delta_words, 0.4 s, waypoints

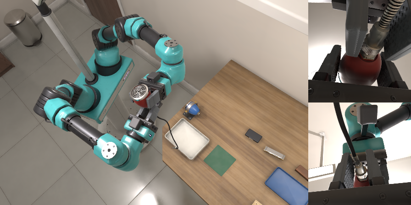R -142 801 410, 49 -14 86, -83 20 51, 24. L -162 734 412, -54 -33 -78, 84 -22 -49, 60. Camera 1396, -14 87 47, 99 16 0

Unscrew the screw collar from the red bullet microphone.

R down 1 away 1 tipnear 2 ccw 12 tipleft 1 close 23 L up 1 tipaway 0 close 10
